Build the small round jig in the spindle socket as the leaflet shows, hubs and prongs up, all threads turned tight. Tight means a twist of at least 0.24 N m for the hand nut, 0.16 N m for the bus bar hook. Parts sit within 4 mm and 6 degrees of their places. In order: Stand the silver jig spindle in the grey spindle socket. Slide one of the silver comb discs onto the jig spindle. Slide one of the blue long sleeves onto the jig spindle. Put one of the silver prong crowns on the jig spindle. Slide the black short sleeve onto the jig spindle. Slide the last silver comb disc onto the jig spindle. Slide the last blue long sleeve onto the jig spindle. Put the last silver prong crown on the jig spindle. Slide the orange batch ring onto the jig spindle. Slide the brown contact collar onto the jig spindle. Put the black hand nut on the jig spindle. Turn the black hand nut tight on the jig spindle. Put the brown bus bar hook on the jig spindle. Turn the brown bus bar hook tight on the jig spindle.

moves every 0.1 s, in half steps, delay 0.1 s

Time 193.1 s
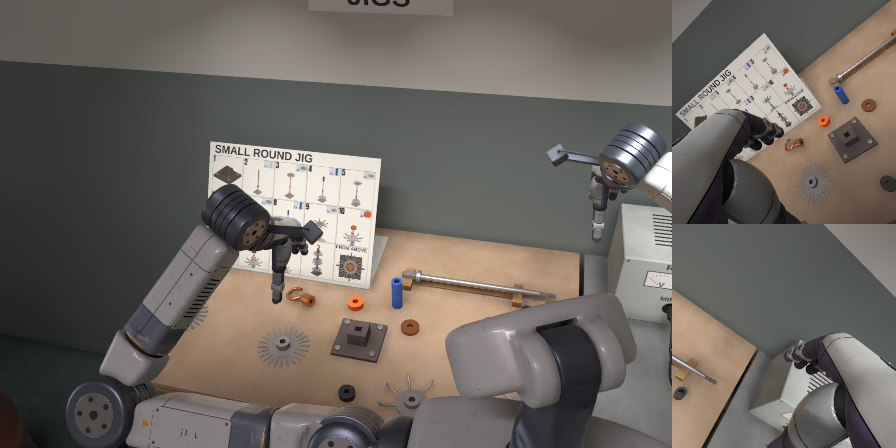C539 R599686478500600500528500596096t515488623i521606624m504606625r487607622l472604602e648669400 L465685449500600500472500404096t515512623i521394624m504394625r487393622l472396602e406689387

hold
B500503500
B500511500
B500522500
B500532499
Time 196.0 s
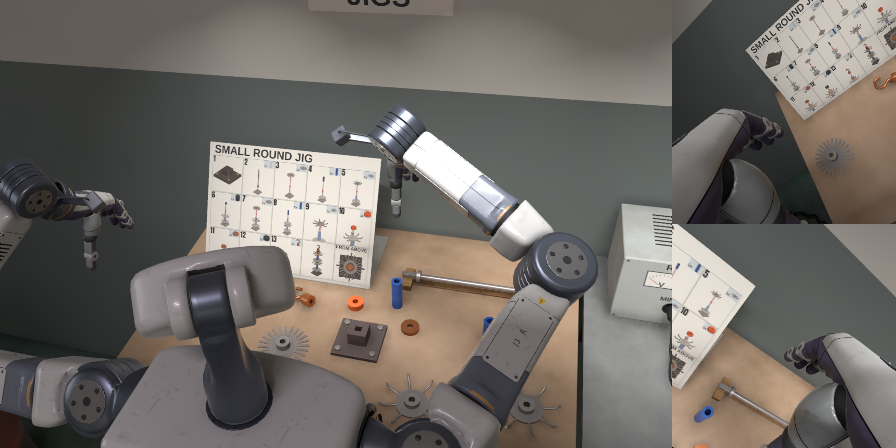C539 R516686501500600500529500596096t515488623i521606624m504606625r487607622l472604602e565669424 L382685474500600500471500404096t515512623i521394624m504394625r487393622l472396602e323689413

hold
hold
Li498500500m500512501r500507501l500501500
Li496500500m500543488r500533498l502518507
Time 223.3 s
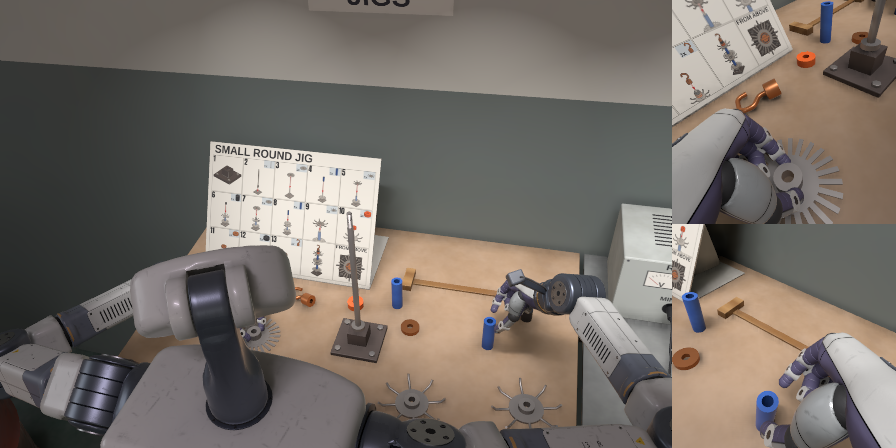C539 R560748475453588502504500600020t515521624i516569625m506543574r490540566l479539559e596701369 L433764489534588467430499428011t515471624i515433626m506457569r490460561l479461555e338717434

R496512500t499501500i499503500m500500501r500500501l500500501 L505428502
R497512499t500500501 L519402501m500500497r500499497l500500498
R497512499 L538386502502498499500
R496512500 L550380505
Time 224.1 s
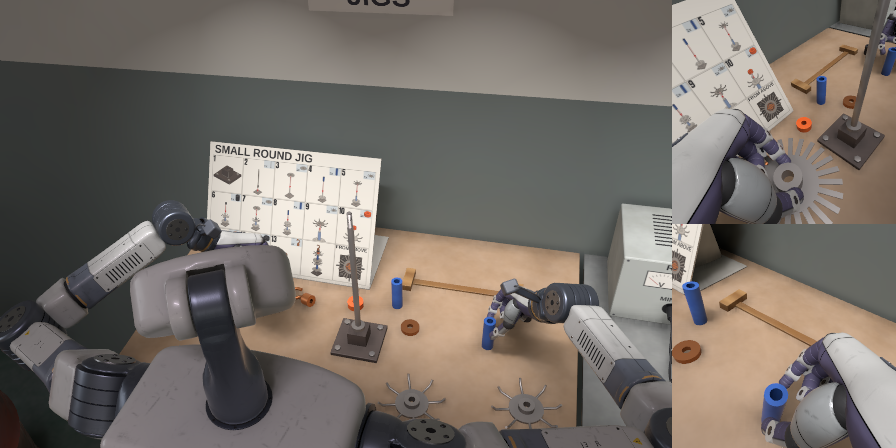C539 R558753475453588502504500600019t515523625i515571625m506543574r490540567l478539560e595703370 L447722491534588468432500427011t515471624i516433626m506456563r490459557l478459552e350710451

R497512499 L557380505500498500500
R497512499 L558382507500496500500
R497512499 L558382507
R498512501 L557384505500498500500
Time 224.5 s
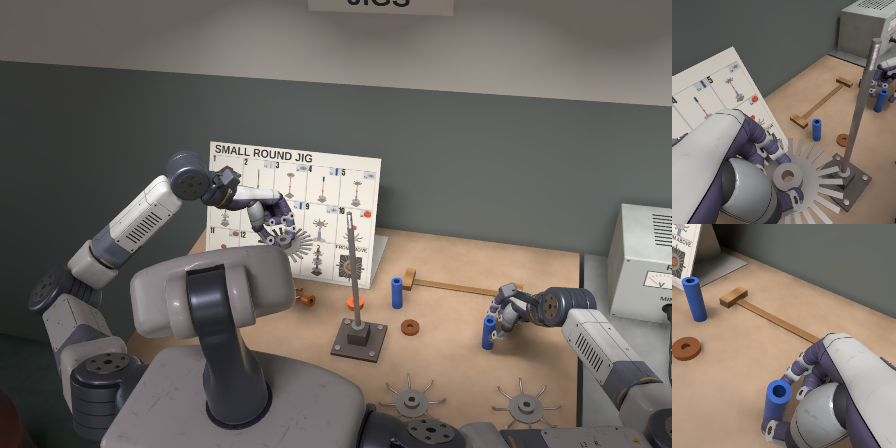C539 R557755475453588502504500600019t515523625i515571625m506543574r490540567l478539560e595703370 L460697492535588469433500425012t515471624i516433626m506455563r490457556l478458551e365701465

R498512501 L556386504499498498500
R498514501 L547404502
R500514500 L530434502500498500500
R499512498 L517464502
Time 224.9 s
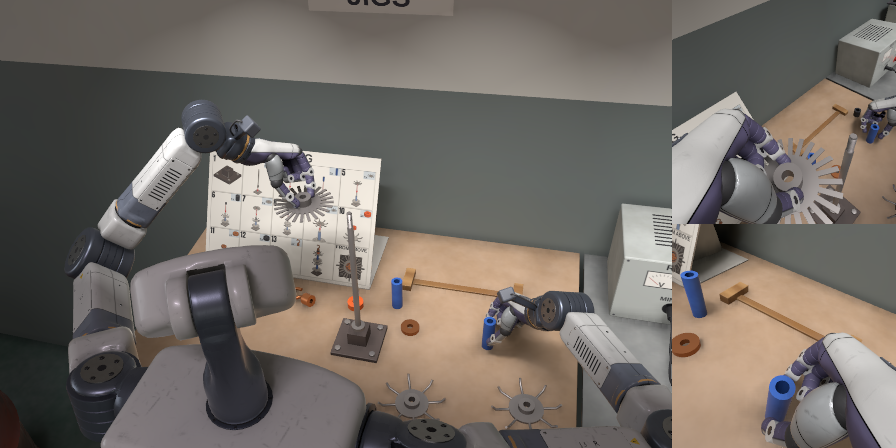C539 R557758476453588502504500600019t515523625i515571625m506543574r490540567l478539560e595705370 L470675493535588469434500425012t515471624i516433626m506455563r490457556l478458551e379689472

R499510498 L505486502
R498508501 Lt503486496
R500504500
R500502500
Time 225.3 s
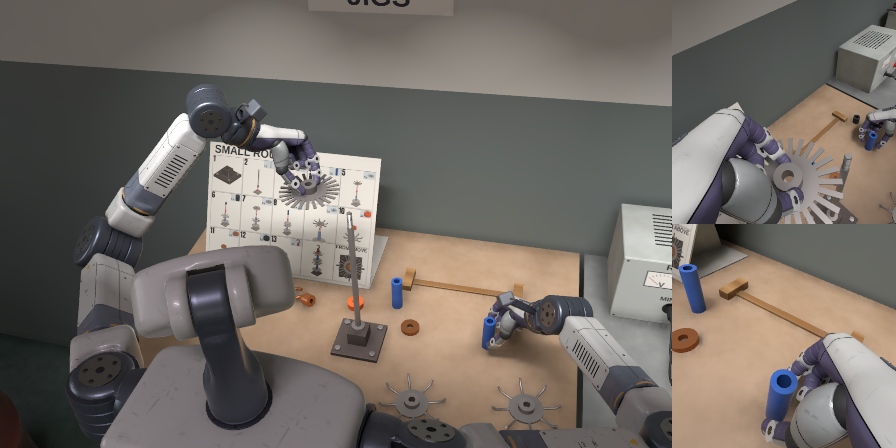C539 R557760476453588502504500600019t515523625i515571625m506543574r490540567l478539560e595705370 L472672493535588469435500424012t515471624i516433626m506455563r490457556l478458551e381687473

hold
hold
Rt500506500i500496501 L514500492
L532502480
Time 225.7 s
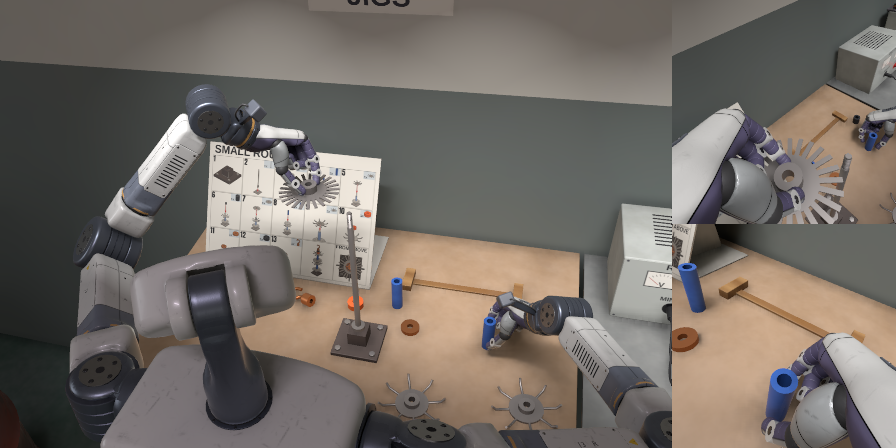C539 R557760476453588502504500600018t515524625i515570625m506543574r490540567l478539560e595705370 L473672493536588469435500424012t516471624i516433626m506455563r490457556l478458551e381687473

Rt500506500i500495500 L554502466501498502500
Rt500505500i501493500 L570504457
Rt500505500i501493500 L568506458501496502500
Rt500505500i500496500 L556510465e535488506
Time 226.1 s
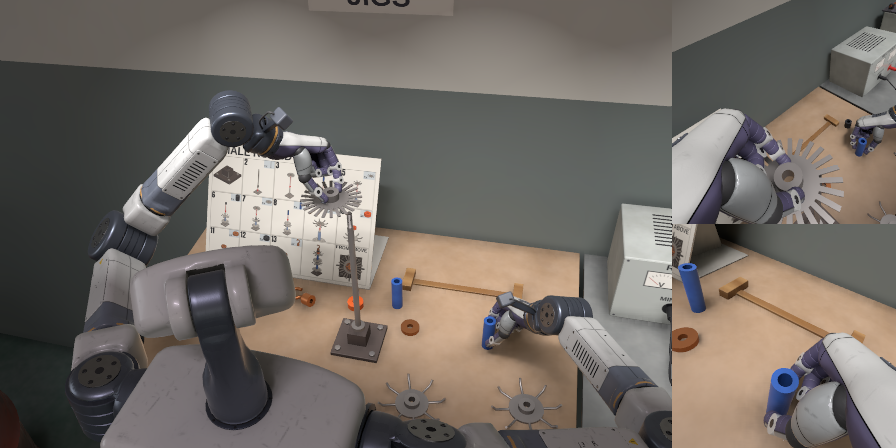C539 R557760476453588502504500600009t515530625i516564626m506543574r490540567l478539560e595705370 L485673485535589470436499423012t516471624i516433626m506455563r490457556l478458551e390686475

Rt500506498i500495498r500500499l501500499 L532516480
Rt501511496i501489496m500500497r500500497l501500498 L511524492
Rt501515495i502485495l501500497 L500530500
Rm500500497r500500497 L498532501
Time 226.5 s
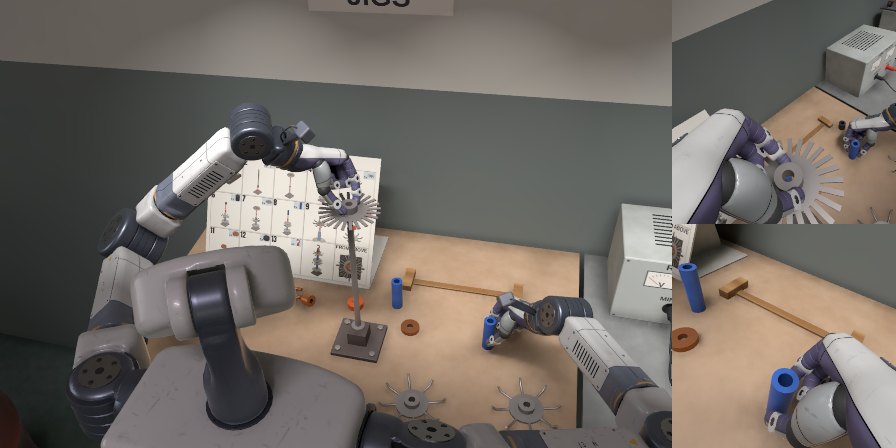C539 R557760476453588502504500600007t515531624i515563626m507543572r490540564l479539558e595705370 L490678482535589471436500423012t516471624i516433626m506455563r490457556l478458551e392687475

Ri502485495m500500497r500500497l501500497 L498550501
Rm500500497r500500497 L500570500
Rm500500497r500500497l500500498 L500590500
Rm500500497r500500497l500500498 L500598500
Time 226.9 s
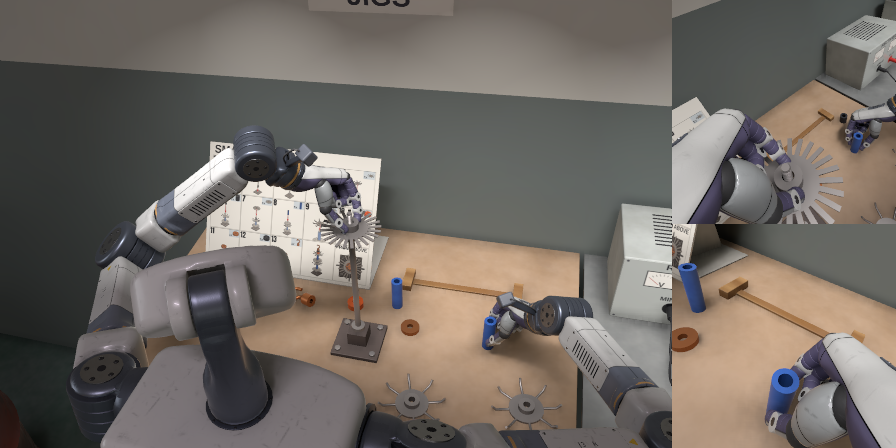C539 R557760476453588502504500600007t515531624i515563625m507543569r490540561l479539555e595705370 L490692482535589471436500423012t516471624i516433626m506455563r490457556l478458551e388696474

L500602500
Rt502515495m500500497r500501497l500501498 L500602500
L500602500
Rm500500497l500501498 L500602500e477552478
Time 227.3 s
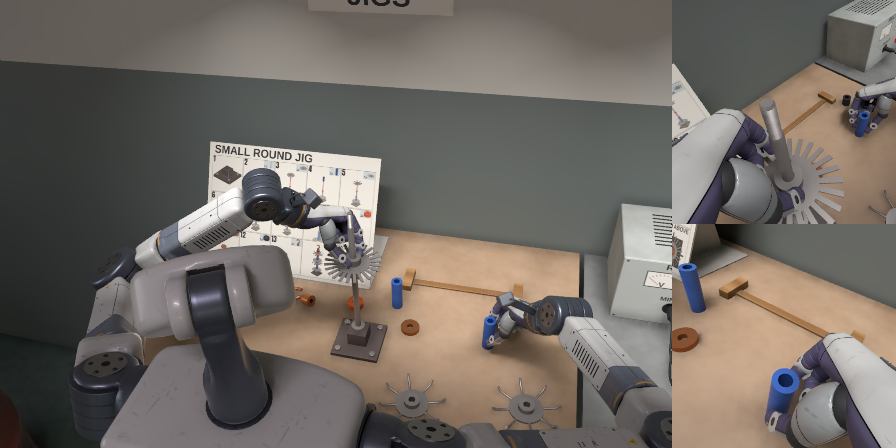C539 R557760476453588502504500600007t515531624i515563625m507544565r490540558l479540552e595705370 L490714482535589471436500423012t516471624i516433626m506455563r490457556l478458551e383709470

L498602501e477544478
Rm500501498r499501499l500501499 L500600500
L500600500
L500598500
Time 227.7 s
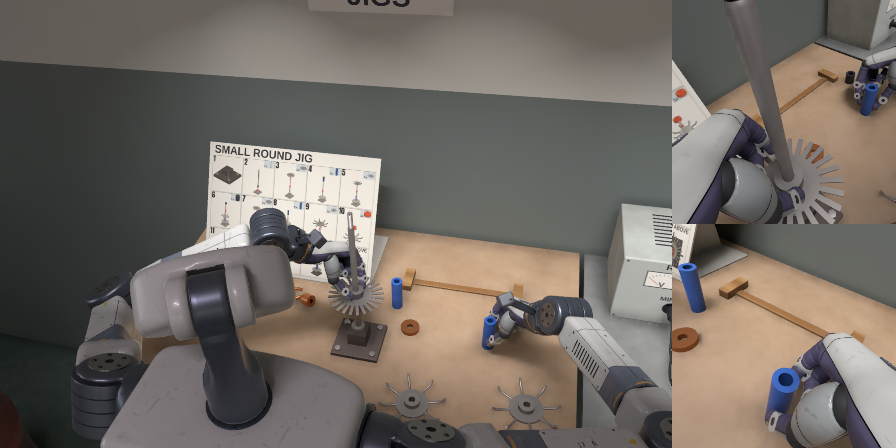C539 R557760476453588502504500600007t515531624i515563625m507544563r490541557l478541551e595705370 L490735483535589470436500423012t516471624i516433626m506455563r490457556l478458551e379719465

Rr500502499 L500582500
L500562500
L500542500
L499528498
